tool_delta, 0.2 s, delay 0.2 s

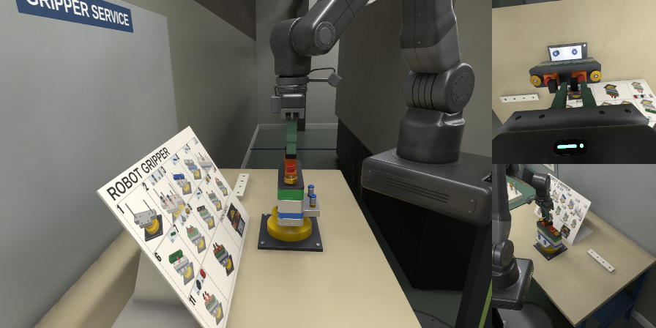R 96 186 668, 0 100 0, -11 0 -99, 25. Base. Camera 1201, -1 32 95, 100 3 0

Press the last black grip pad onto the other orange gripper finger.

R524490436500500500540 B500500500
